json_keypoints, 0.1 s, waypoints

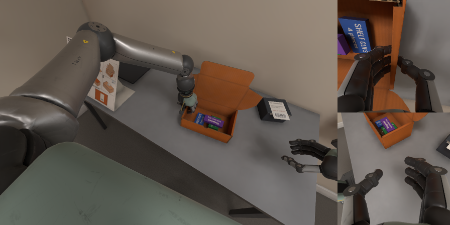R 468 -302 179, 35 66 -67, 89 -46 0, 44, tips 0 -31 145, 23 30 147, 0 30 146, -23 30 146. L 603 129 58, 21 -8 -97, 2 100 -8, 3, tips 0 13 144, 23 -8 146, 0 -8 146, -23 -8 146. Base. Head 24 54. Camera 121 26 690, 53 24 -81, 41 -91 0
{"right": {"points": [426.4, -381.0, 259.3, 439.5, -287.1, 179.1, 496.2, -316.8, 179.0], "thumb": [0.0, -31.5, 144.6], "index": [23.0, 29.5, 146.5], "middle": [0.0, 30.3, 146.2], "ring": [-23.0, 29.9, 146.4]}, "left": {"points": [577.7, 138.5, 174.5, 603.6, 140.8, 56.8, 603.2, 117.7, 58.5], "thumb": [0.0, 12.7, 143.5], "index": [23.0, -8.2, 145.8], "middle": [0.0, -8.1, 146.2], "ring": [-23.0, -8.2, 145.7]}, "base": [0.0, 0.0, 0.000], "head": [0.420, 0.949]}

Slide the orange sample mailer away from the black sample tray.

{"right": {"points": [427.2, -380.4, 259.6, 439.5, -286.5, 179.2, 496.7, -316.1, 179.2], "thumb": [0.0, -32.1, 144.9], "index": [23.0, 30.1, 146.5], "middle": [0.0, 30.6, 146.7], "ring": [-23.0, 30.5, 146.4]}, "left": {"points": [577.8, 138.3, 174.8, 603.6, 139.6, 57.1, 603.2, 118.8, 58.7], "thumb": [0.0, -15.2, 127.3], "index": [23.0, 6.9, 138.5], "middle": [0.0, 9.1, 138.3], "ring": [-23.0, 5.8, 139.0]}, "base": [0.2, -37.3, 0.039], "head": [0.418, 0.950]}
